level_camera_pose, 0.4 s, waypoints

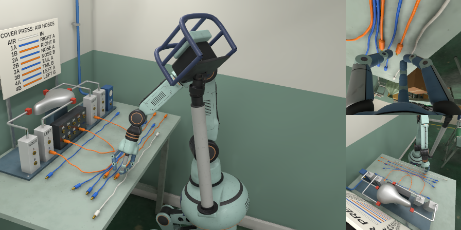R -143 877 1175, -22 93 -31, 88 5 -47, 18, tips 0 -34 146, 8 4 147, -7 4 146. Base. Camera 919, 4 44 90, 100 -10 0
R464719544478593469588505453018t500500500i500500500m500500500 B500500500

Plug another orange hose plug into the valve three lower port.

R465727543478593469588505453017t500499500i499500500m501500500
